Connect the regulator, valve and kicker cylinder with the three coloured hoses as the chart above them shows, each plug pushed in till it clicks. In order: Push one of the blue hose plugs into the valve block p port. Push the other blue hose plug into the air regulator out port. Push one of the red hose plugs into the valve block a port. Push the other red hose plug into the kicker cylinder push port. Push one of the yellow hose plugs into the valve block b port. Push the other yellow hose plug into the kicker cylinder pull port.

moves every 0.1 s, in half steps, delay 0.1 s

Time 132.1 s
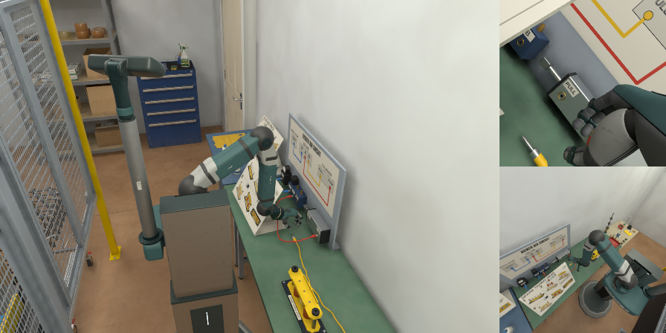C532 R554785572529595509587469540025t515527624i524567625m506567625e513656551

R497502497522512493500
R497502497517510496500
R499502498513508497500
R499502498509504498500
R498500500504502499500
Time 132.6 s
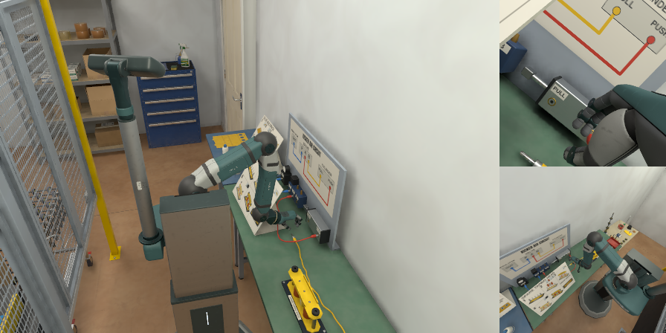C532 R553785572535591521588460525025t515527624i524567625m506567625e516661552

hold
R500500500
hold
hold
R502508500497500505500
R506516501495500511500
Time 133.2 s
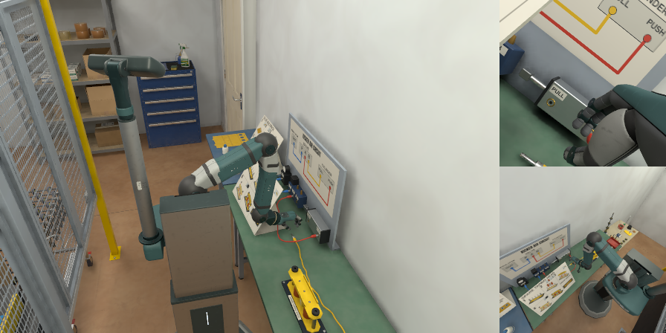C532 R553786572535591522588460524025t515527624i524567625m506567625e516661552

R509526504493500519500
R513534505490500524500
R515542506489500528500
R516546504488500530500
R514552503489500528500
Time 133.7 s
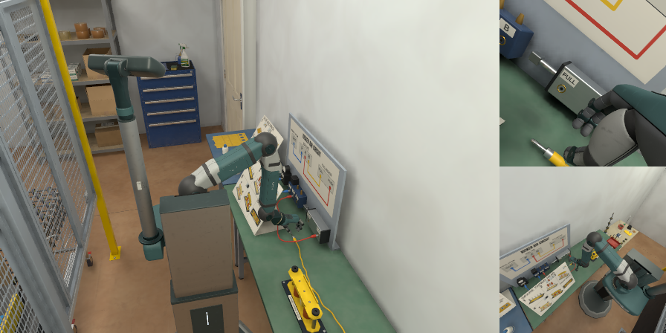C532 R555795572516598515594480527025t515527624i524567625m506567625e516662552

R512556503490500524500
R508552502492500517500
R504540501496500509500
R502526500
R500514500
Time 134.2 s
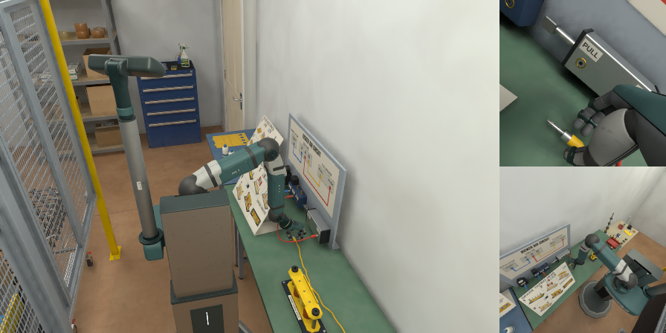C532 R557807573500600508596498527025t515527624i524567625m506567625e519669553

hold
hold
Rt500504500i500495500m500495500
hold
Rt500505500i500495500
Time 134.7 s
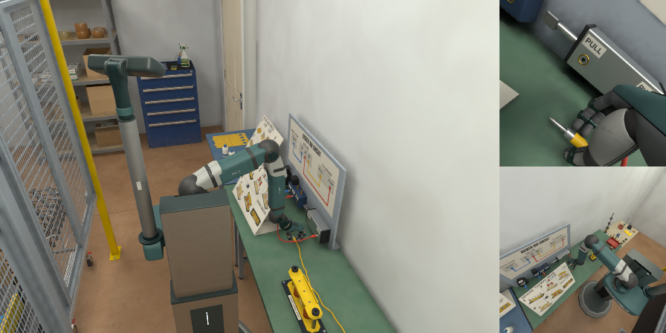C532 R557808573500600508596498527022t515527625i524564626m506564625e519669553

R500504500t500505500i500494500m500495500
Rt500506500i500495500m500495500
Rt500507500i500494500m500495500
Rt500508499i500494500m500495500
Rt500509499i500494500m500495500
